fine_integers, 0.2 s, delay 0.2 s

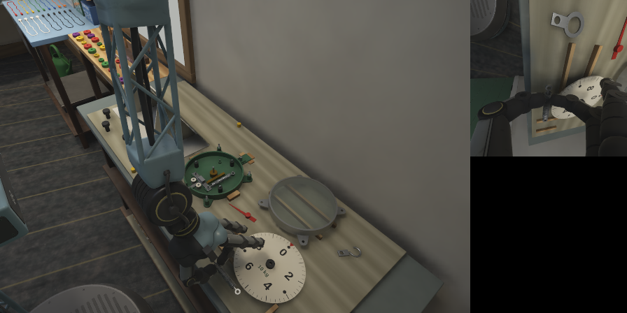R 452 -297 58, 26 -19 -95, 97 3 26, 7, tips 0 -18 158, 30 103 173, 0 13 160, -30 106 172. Camera 268 -573 722, 46 56 -69, 78 -63 1
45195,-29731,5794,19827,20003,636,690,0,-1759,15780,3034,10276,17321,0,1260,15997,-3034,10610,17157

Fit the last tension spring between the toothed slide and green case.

48771,-23951,7957,17897,23787,676,0,0,-887,15269,3034,10073,17375,0,-46,15273,-3034,10794,17059
